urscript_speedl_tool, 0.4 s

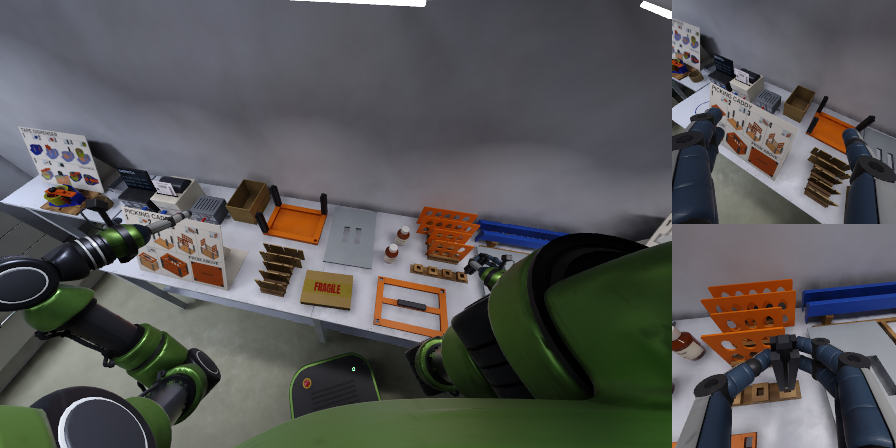R 533 736 372, 23 53 81, 97 -3 -26, 19, tips 0 -18 144, 12 18 146, -12 18 146. L -443 433 323, -21 54 82, 97 0 24, 126, tips 0 75 145, 12 -74 147, -12 -74 147. Base. Camera 922, 0 81 58, 100 0 0

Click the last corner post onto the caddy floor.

speedl(in_tool([0.185, -0.047, -0.115, 0.00, 0.00, 0.00]), a=5) # right
rq_move(247) # right
set_thumb([0.000, 0.000, 0.000]) # right
set_index([0.000, 0.000, 0.000]) # right
set_middle([0.000, 0.000, 0.000]) # right
speedl(in_tool([0.000, 0.000, 0.000, 0.00, 0.00, 0.00]), a=5) # left
rq_move(0) # left
set_thumb([0.000, 0.000, 0.000]) # left
set_index([0.000, 0.000, 0.000]) # left
set_middle([0.000, 0.000, 0.000]) # left
set_base([0.000, 0.000, 0.000])
